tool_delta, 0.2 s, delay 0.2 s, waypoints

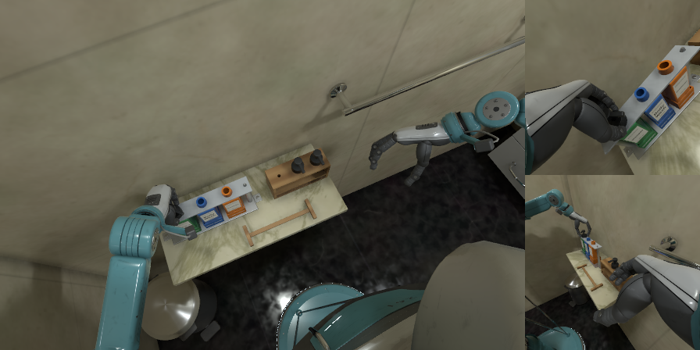R 244 668 288, -34 77 -54, -84 0 53, 66, tips 15 6 124, 21 87 125, 4 88 125. L -268 715 221, 0 100 0, 22 0 -97, 30, tips 15 -23 125, 21 -69 125, 4 -68 125. Base. Camera 859, -7 92 40, 100 7 0

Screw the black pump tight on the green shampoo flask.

R500500500500499501501t500500500i500500500m500500500 L500500500500500500482t501485496i500508498m500505498 B500501500
